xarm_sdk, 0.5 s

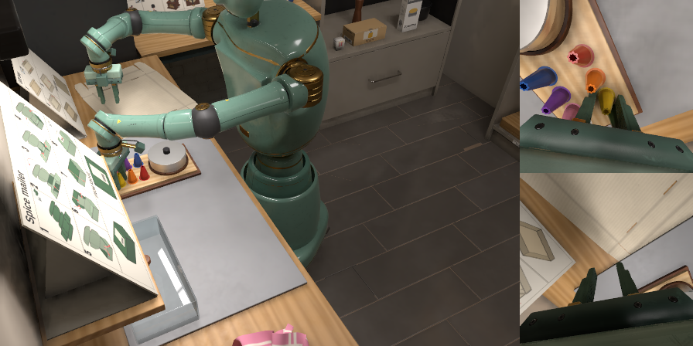R 521 -262 142, 0 0 -100, -87 50 0, 36. L 626 26 43, 0 0 -100, 74 67 0, 35. Base. Camera 905 1192 1084, -42 -61 -67, -82 57 0
right.set_servo_cartesian([520.8, -262.2, 141.5, 179.9, -0.3, -119.9])
right.set_gripper_position(275)
left.set_servo_cartesian([626.4, 25.6, 42.6, 180.0, -0.3, 132.0])
left.set_gripper_position(270)
base.move(0.0, 0.0, 0.0)

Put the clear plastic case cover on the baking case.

right.set_servo_cartesian([520.8, -262.0, 141.5, 179.9, -0.3, -119.9])
left.set_servo_cartesian([625.6, 25.4, 72.8, 180.0, -0.3, 132.0])
base.move(0.0, -0.2, 0.0)
